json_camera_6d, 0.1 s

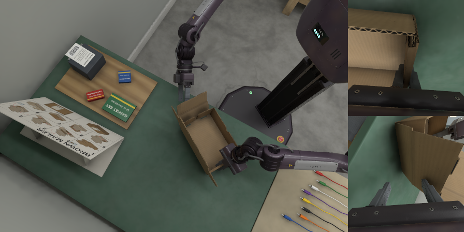R 42 -69 1171, -3 97 24, 30 23 -93, 68. L 194 213 1128, -41 46 78, 48 84 -25, 9. Base. Camera 1974, 3 -30 -95
{"right": {"position": [0.042, -0.069, 1.171], "rotation": [0.954, -0.047, 0.296, 0.298, 0.233, -0.926], "gripper": 0.068}, "left": {"position": [0.194, 0.213, 1.128], "rotation": [0.775, -0.273, 0.570, 0.478, 0.843, -0.245], "gripper": 0.009}, "base": [0.000, 0.000, 0.000]}

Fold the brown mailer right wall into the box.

{"right": {"position": [0.054, -0.045, 1.173], "rotation": [0.954, -0.047, 0.296, 0.299, 0.238, -0.924], "gripper": 0.068}, "left": {"position": [0.196, 0.216, 1.138], "rotation": [0.780, -0.279, 0.561, 0.477, 0.845, -0.243], "gripper": 0.005}, "base": [0.000, 0.000, 0.000]}
